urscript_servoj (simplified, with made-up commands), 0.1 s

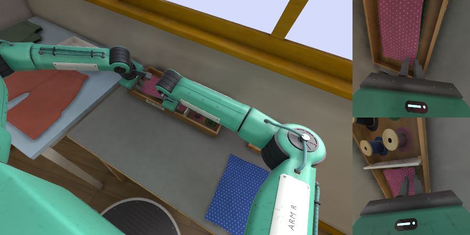R joints 89 4 -96 87 -113 83 -3, 614 108 39, 38 -1 -93, -93 1 -38, 14. L joints 90 61 -97 111 71 -70 -37, 613 315 37, 36 -2 -93, -93 3 -36, 14. Torso joints 516. Base. Camera 203 -83 609, 51 24 -83, 50 -86 6
right: servoj([1.5615, 0.0657, -1.6674, 1.5267, -1.9689, 1.4426, -0.0494])
right: rq_move(223)
left: servoj([1.5766, 1.0567, -1.6909, 1.9399, 1.2347, -1.2199, -0.6473])
left: rq_move(223)
set_torso([0.516])
set_base([0.000, 0.000, 0.0000])

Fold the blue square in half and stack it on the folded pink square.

right: servoj([1.5931, 0.0799, -1.6436, 1.5705, -1.9417, 1.4776, -0.0338])
left: servoj([1.6076, 1.0712, -1.6667, 1.9785, 1.2633, -1.2672, -0.6385])
set_base([0.000, 0.000, 0.0004])
